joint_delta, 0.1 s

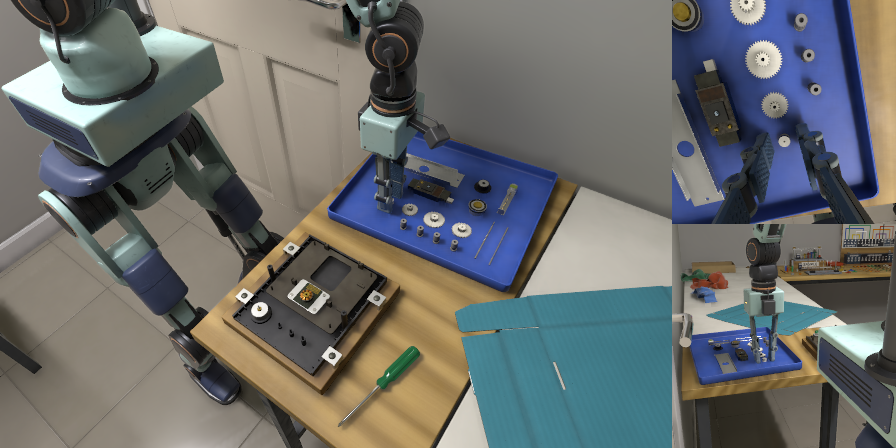R joints -22 42 -2 112 3 25 17, 453 158 26, 1 0 -100, 3 -100 0, 29. Torso joints 388. Base. Camera 701 -335 585, -39 52 -75, 84 54 -6

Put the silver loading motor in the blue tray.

R500484499507499509500501 B500500500
